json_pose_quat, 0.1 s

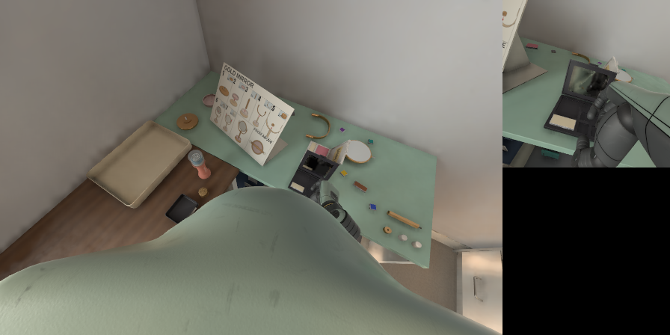R 362 -190 50, 19 29 -94, 86 -50 2, 21, tips 22 28 129, 23 84 130, 8 52 90, -13 49 80. Base. Camera 93 11 719, 47 7 -88, 15 -99 0
{"arm": {"position": [0.362, -0.190, 0.050], "rotation": [0.080, -0.852, -0.492, -0.158], "gripper": 0.021, "thumb": [0.022, 0.028, 0.129], "index": [0.023, 0.084, 0.130], "middle": [0.008, 0.052, 0.090], "ring": [-0.013, 0.049, 0.080]}, "base": [0.000, 0.000, 0.000]}

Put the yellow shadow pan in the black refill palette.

{"arm": {"position": [0.372, -0.236, 0.055], "rotation": [0.075, -0.874, -0.454, -0.157]}}
